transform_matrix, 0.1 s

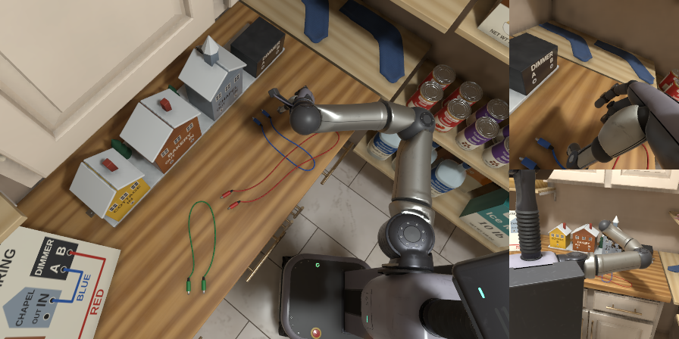R 343 -527 158, 43 -28 -86, -62 -78 -6, 38, tips 13 4 99, 13 72 98, 5 37 63, -8 33 56. Base. Camera 435 -30 989, -2 -32 -95, -100 -8 5
matrix: 0.651 -0.625 0.431 0.343 -0.559 -0.779 -0.284 -0.527 0.513 -0.056 -0.857 0.158; gripper: 0.038; thumb: 0.013 0.004 0.099; index: 0.013 0.072 0.098; middle: 0.005 0.037 0.063; ring: -0.008 0.033 0.056
base: 0.000 0.000 0.000

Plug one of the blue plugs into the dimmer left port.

matrix: 0.651 -0.625 0.432 0.348 -0.560 -0.779 -0.283 -0.531 0.513 -0.058 -0.857 0.130; gripper: 0.025; thumb: 0.014 0.015 0.090; index: 0.013 0.063 0.091
base: 0.000 0.000 0.001
